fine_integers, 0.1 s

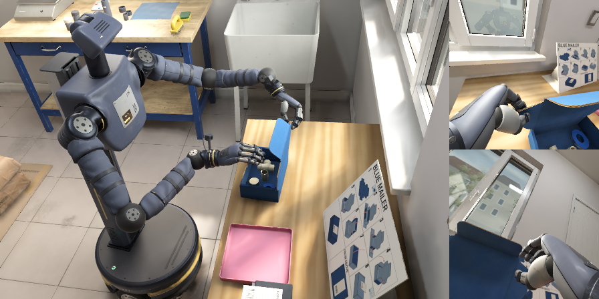R 625 -32 983, 86 25 -45, 48 -10 87, 26, tips 15 26 124, 21 68 126, 4 68 125, -13 68 122, -28 69 109. L 689 212 947, 8 -66 -75, -99 -11 -1, 0, tips 15 -43 122, 18 -55 124, 4 -55 125, -13 -54 121, -27 -54 109. Base. Camera 927 -1061 1961, -29 70 -65, 95 31 -9
62492,-3170,98316,15879,16637,12221,2643,1457,2639,12444,2129,6784,12551,400,6779,12519,-1270,6757,12172,-2805,6920,10872,68876,21192,94700,19074,-17101,7348,0,1523,-4317,12193,1809,-5491,12439,404,-5532,12492,-1265,-5363,12117,-2725,-5383,10907,0,0,0

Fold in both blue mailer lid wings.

63105,-5849,98334,17451,18101,12047,2754,1466,2494,12444,2130,6875,12548,399,6922,12516,-1268,6901,12174,-2752,7129,10873,68886,21187,94623,19076,-17078,7326,0,1890,-6861,10856,1960,-3813,11662,468,-4538,11987,-1228,-5220,12044,-2730,-5375,10908,11,0,-2
